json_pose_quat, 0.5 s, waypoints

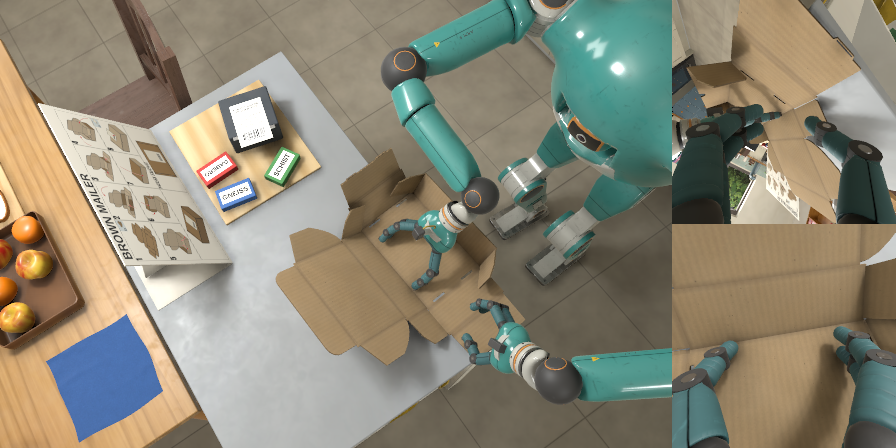R 607 -5 801, 70 -8 -71, -7 -100 4, 109, tips 0 -61 146, 12 62 147, -12 67 145. L 579 196 863, 6 -68 -73, 78 49 -40, 45, tips 0 32 145, 12 -31 147, -12 -31 146. Base. Camera 850 293 2018, -13 -34 -93, -84 54 -8
{"right": {"position": [0.607, -0.005, 0.801], "rotation": [0.033, 0.925, -0.022, 0.377], "gripper": 0.109, "thumb": [0.000, -0.061, 0.146], "index": [0.012, 0.062, 0.147], "middle": [-0.012, 0.067, 0.145]}, "left": {"position": [0.579, 0.196, 0.863], "rotation": [0.181, 0.391, 0.845, -0.318], "gripper": 0.045, "thumb": [0.000, 0.032, 0.145], "index": [0.012, -0.031, 0.147], "middle": [-0.012, -0.031, 0.146]}, "base": [0.000, 0.000, 0.000]}

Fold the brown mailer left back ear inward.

{"right": {"position": [0.606, -0.005, 0.785], "rotation": [0.037, 0.930, -0.024, 0.365], "gripper": 0.108, "thumb": [0.000, -0.063, 0.146], "middle": [-0.012, 0.062, 0.147]}, "left": {"position": [0.617, 0.204, 0.839], "rotation": [0.170, 0.320, 0.857, -0.367], "gripper": 0.046, "index": [0.012, -0.031, 0.146]}}
